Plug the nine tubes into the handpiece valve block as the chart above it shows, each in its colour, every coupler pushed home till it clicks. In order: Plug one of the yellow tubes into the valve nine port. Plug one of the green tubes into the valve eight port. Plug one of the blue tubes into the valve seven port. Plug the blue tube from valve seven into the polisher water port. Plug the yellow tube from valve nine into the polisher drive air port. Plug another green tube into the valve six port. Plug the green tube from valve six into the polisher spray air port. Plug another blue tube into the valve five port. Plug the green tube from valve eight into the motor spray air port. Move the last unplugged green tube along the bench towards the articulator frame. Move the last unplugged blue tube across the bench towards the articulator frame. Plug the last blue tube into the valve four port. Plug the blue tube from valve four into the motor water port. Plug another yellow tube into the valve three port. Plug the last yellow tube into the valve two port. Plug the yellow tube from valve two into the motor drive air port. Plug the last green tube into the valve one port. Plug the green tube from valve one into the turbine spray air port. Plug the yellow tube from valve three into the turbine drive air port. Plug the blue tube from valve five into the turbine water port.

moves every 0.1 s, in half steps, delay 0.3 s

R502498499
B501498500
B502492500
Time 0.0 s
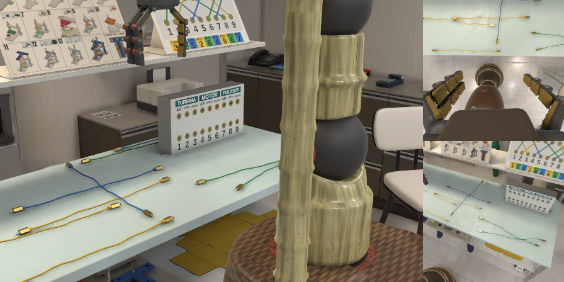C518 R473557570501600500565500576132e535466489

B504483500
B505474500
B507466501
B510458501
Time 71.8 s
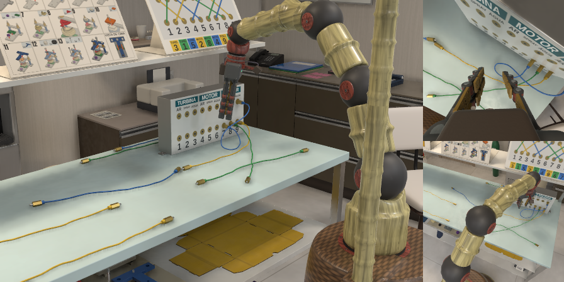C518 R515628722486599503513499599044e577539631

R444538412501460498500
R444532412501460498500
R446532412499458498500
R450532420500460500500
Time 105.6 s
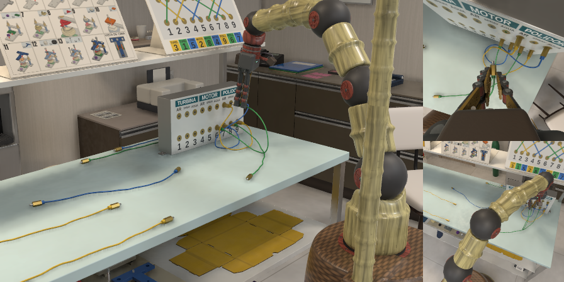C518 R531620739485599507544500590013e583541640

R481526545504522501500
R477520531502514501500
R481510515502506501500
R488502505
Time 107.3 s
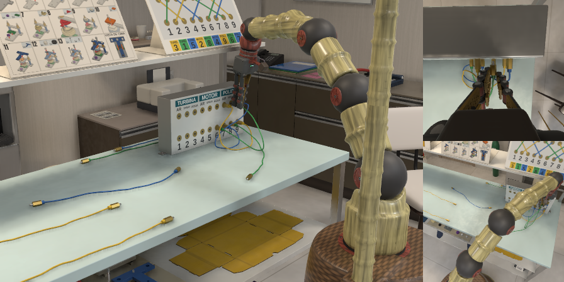C518 R529627758487598513567500574013e578553652

R492500506
R492496506
R493488504
R493482504
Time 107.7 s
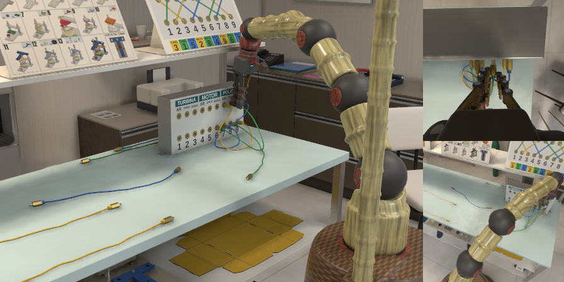C518 R528628759487598512567500574013e577554654

R492480506
R490482507503500503500
R490486507
R489488509
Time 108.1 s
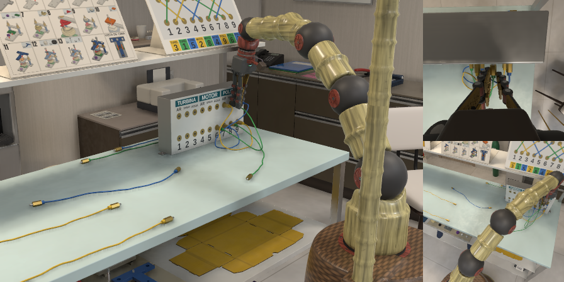C518 R527627760488599511567500574013e577556655

R489490509
R489492509
R492494506
R492494506
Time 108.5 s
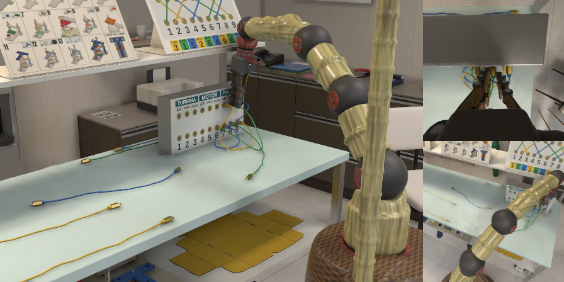C518 R527627761488599510567501574013e576558657

R490494507
R489494509
R487494509
R487492511
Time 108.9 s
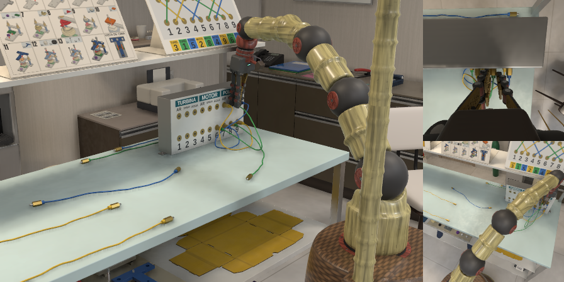C518 R526627761488599510567501574013e575559658

hold
hold
hold
hold
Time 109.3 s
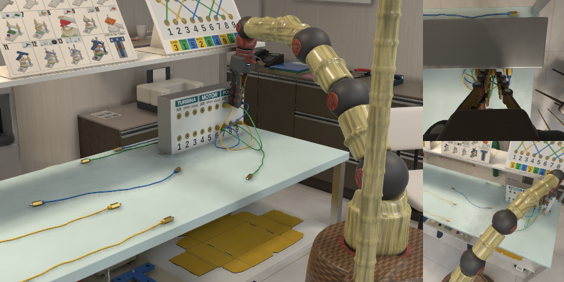C518 R526627761488599510567501574013e575560659

R495496503
R503496497
R504496495
hold
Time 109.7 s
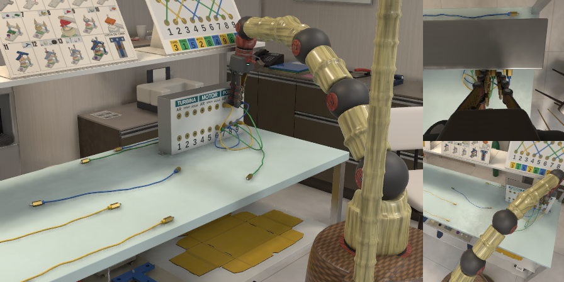C518 R526627761488599510567501574013e575560659

hold
R503496497502500501510
hold
hold
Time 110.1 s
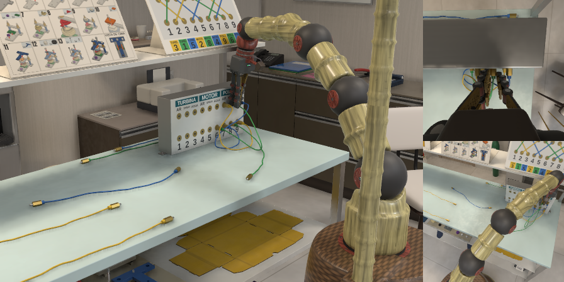C518 R526627761487598512567500574013e576557656

hold
hold
R501494496
hold
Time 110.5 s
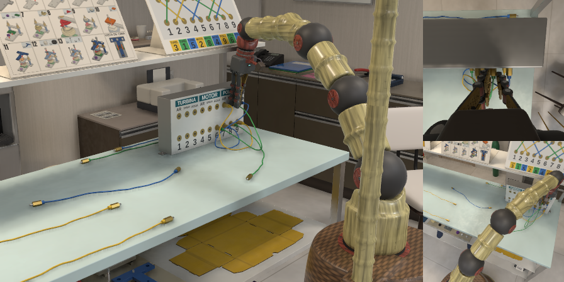C518 R526627761486598512567500574015e576556655

hold
R502496494
R507494491
R512490487
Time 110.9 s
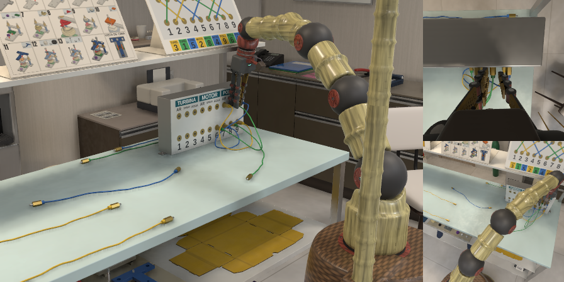C518 R526627761486598513567500574023e577556655

R519476476500502500500
R522466465500502500521
R513460447500508500500
R496464432498514499500
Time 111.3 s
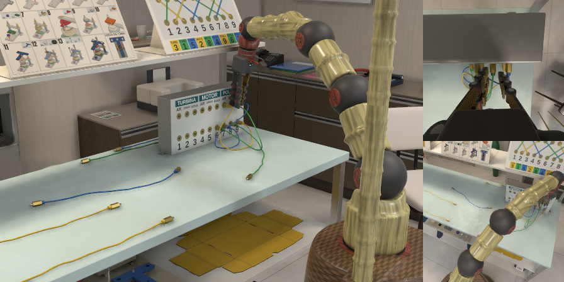C518 R528626760486598513567500574023e577555654

R469476417498522499500
R449490409497528497500
R436502401497532497500
R434508403496534499500
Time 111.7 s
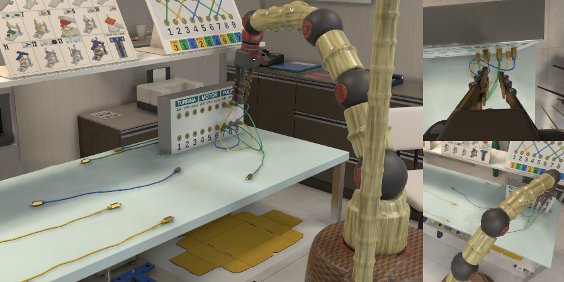C518 R529619749487598513572500569026e580545645

R436518401496534499500
R438526404496534499500
R436532403496534499500
R435536405496534501500
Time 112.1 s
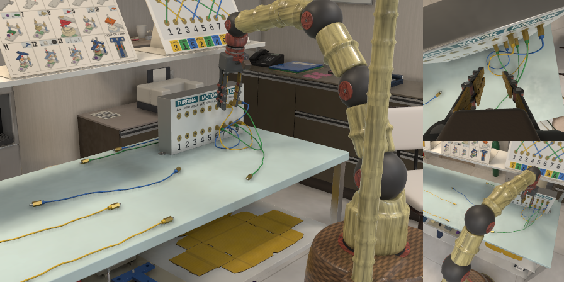C518 R515622727492599515588500548044e576537629

R437538406496534501500
R439540406496534501500
R439540406496534499500
R439538406498534501500
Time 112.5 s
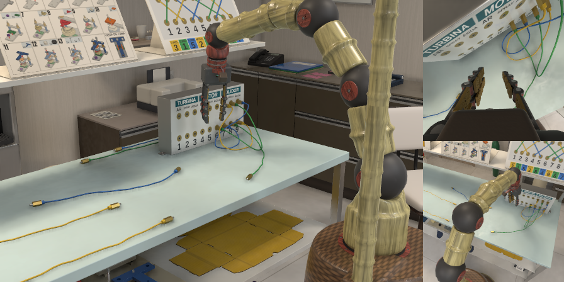C518 R503628710496599514596500528044e572536622

R439540406498534501500
R439538408496534501500
R440540410496534501500
R443542415495532503500
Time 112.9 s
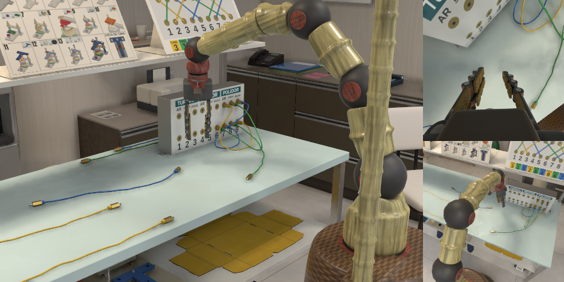C518 R488638688500599514600500500044e565536615

R455542429495530503500
R468540450496528501500
R485532473498522501500
R495520488499514502500
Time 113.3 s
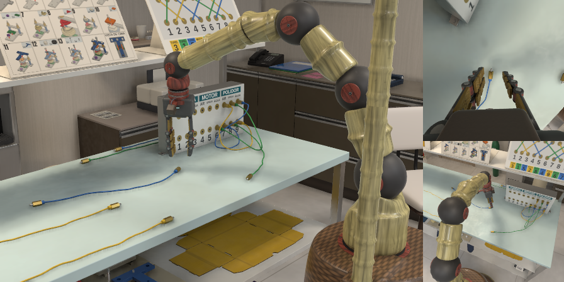C518 R477646673503599511598500480044e558539611

R503508497
hold
hold
hold
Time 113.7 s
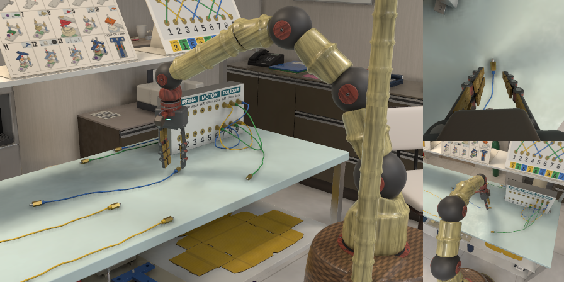C518 R474653667504599510594499467044e554541611

hold
hold
R503498503
R505498505
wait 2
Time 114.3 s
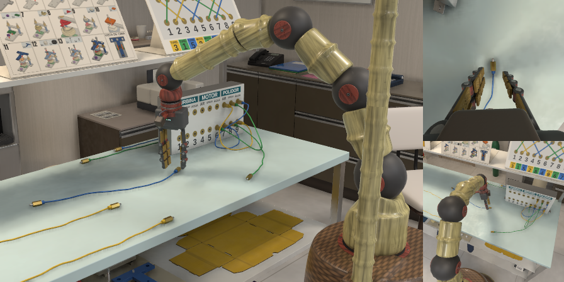C518 R474653667504599510594500467044e554542611

hold
R502504501498502501480
R503512503498504501500
R503520503
R504520501
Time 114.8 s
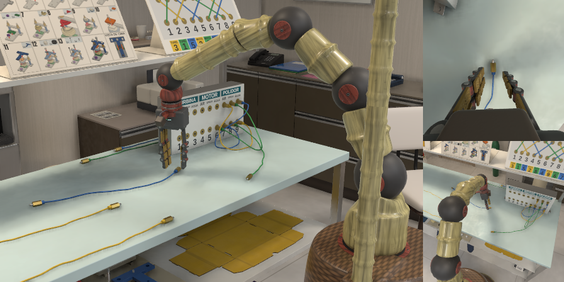C518 R474653668504599510594500467044e554542611

R502516501
R502510501
R502504501
hold
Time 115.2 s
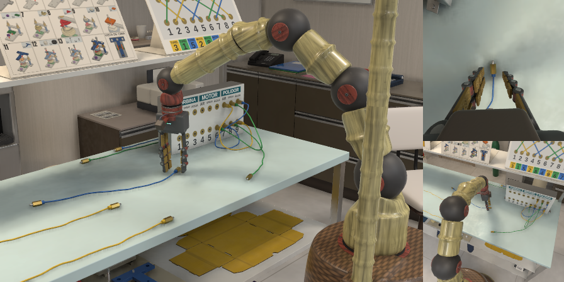C518 R474658669504600509594500465039e552543612

hold
R506502500500500500476
hold
hold
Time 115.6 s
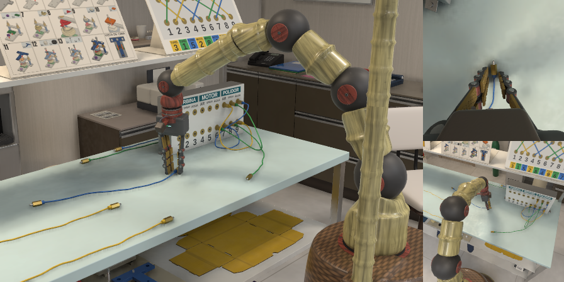C518 R474658669503600509594501465024e552543612

R504502499499500498500
hold
hold
hold
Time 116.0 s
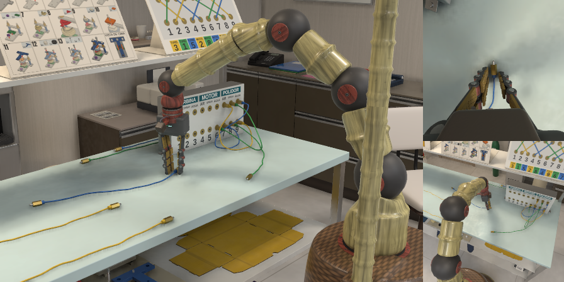C518 R474658669502600509594501465023e553543612

hold
hold
hold
hold
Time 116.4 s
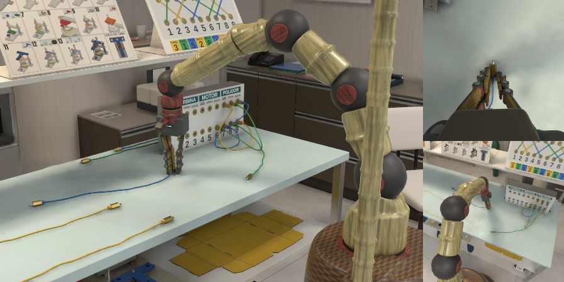C518 R474659669503600508594500465014e552544613

hold
R504490499
R504480499
R508466508500496500500
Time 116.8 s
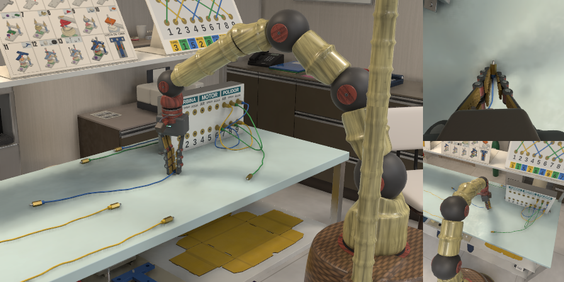C518 R474659669503600508594500465013e552544613

R516456523502488501500
R533452547502478501500
R548452565502470499500
R559450579502466499500
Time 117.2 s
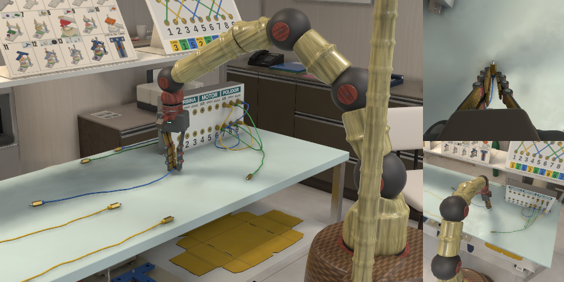C518 R474655670503600509594500467013e553543612

R561446586504462499500
R561440586504460499500
R558436583504458499500
R556432580504458499500
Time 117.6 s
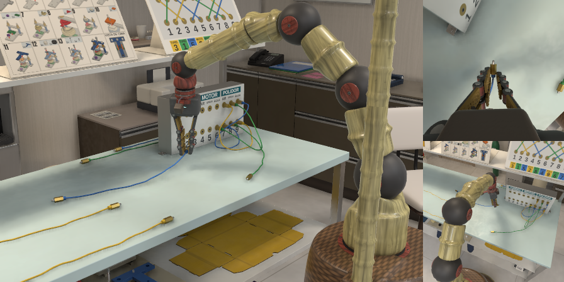C518 R486644686500599511600500492013e562538616

R557432578504458499500
R557444578504460499500
R555462578504460501500
R555496578504460501500
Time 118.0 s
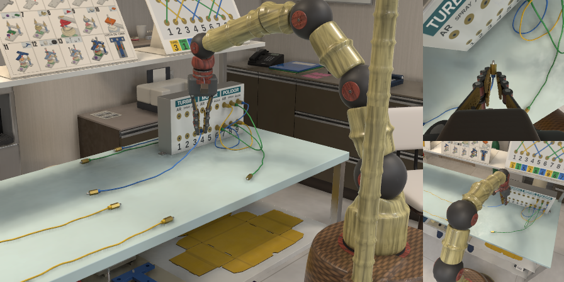C518 R496632700497599512598500518013e568536618

R553526577504458501500
R550554574504458501500
R542564572504460501500
R525566565504462501500
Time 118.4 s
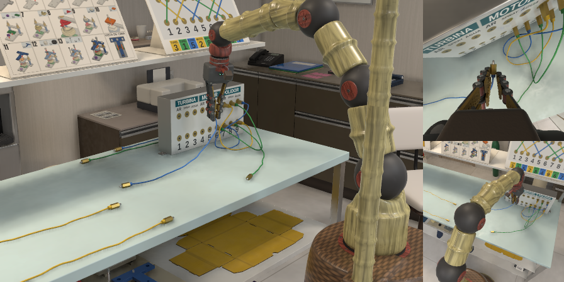C518 R507628717493599513589501545013e573536624

R507562558504466501500
R488548544504476501500
R477532531504484501500
R479512517
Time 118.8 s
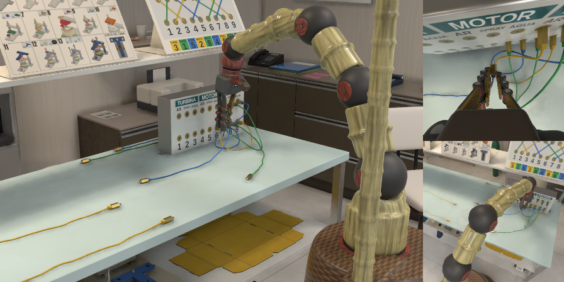C518 R514641731488599511573501569013e574543635

R488502507
R496496501
hold
hold
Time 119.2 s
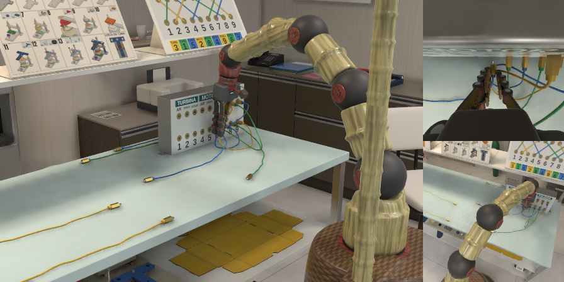C518 R510648738487599511566500576013e571550642

hold
hold
R497496495
hold
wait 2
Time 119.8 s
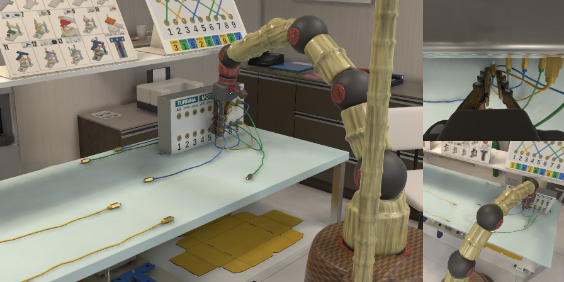C518 R510648738487598511566500575013e570550643

R498496499499498502500
R495496503501498502500
R493498504
R493496504
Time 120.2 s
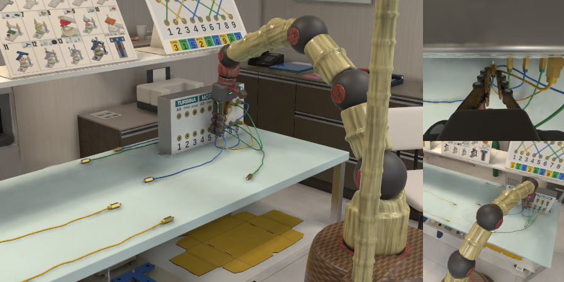C518 R509648738487598511566500575013e570550643

R493488504
R493480504
R490480506
R490482507
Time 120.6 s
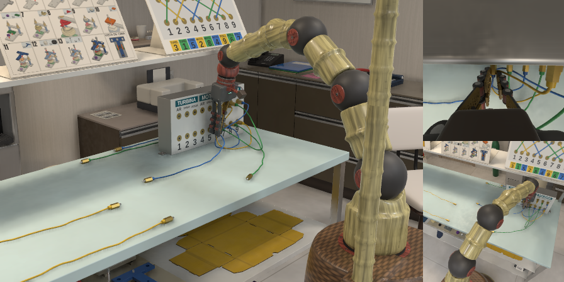C518 R508648739486598512565500576013e570551643

R490488507
R490492507
R488494507
R488496507
